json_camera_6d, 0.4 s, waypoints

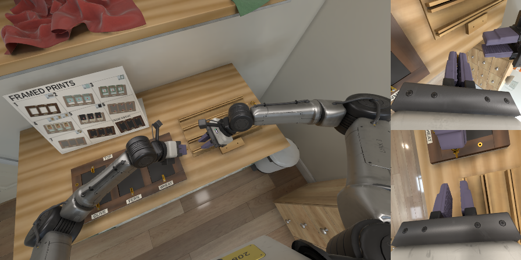R 37 51 591, -63 54 56, -37 -84 40, 17. L -50 78 584, 64 7 77, 76 -22 -61, 3. Base. Head -20 66. Camera 1521, 0 -41 -91
{"right": {"position": [0.037, 0.051, 0.591], "rotation": [-0.683, -0.048, -0.729, -0.366, -0.841, 0.398], "gripper": 0.017}, "left": {"position": [-0.050, 0.078, 0.584], "rotation": [-0.124, -0.973, 0.195, 0.758, -0.220, -0.614], "gripper": 0.003}, "base": [0.000, 0.000, 0.000], "head": [-0.348, 1.151]}

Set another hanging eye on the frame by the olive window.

{"right": {"position": [0.111, -0.001, 0.634], "rotation": [-0.849, -0.108, -0.517, -0.200, -0.841, 0.503], "gripper": 0.017}, "left": {"position": [-0.080, 0.071, 0.618], "rotation": [0.507, -0.859, 0.075, 0.794, 0.431, -0.430], "gripper": 0.000}, "base": [0.000, 0.000, 0.000], "head": [-0.348, 1.151]}
